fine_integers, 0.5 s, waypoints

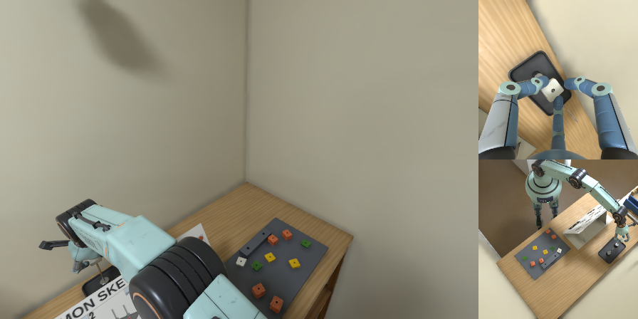R 605 535 162, 40 29 -87, 87 -43 25, 31, tips 0 -26 146, 17 10 144, -22 12 146. Base. Camera 58 191 738, 87 -19 -47, -21 -98 0
60511,53547,16199,-25160,-16543,-7905,3069,0,-2576,14618,1666,981,14387,-2161,1247,14627,0,0,0

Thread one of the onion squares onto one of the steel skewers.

60500,53506,8548,-25157,-16545,-7916,1558,0,-2119,14492,1641,964,14375,-1784,616,14417,3,-1,0
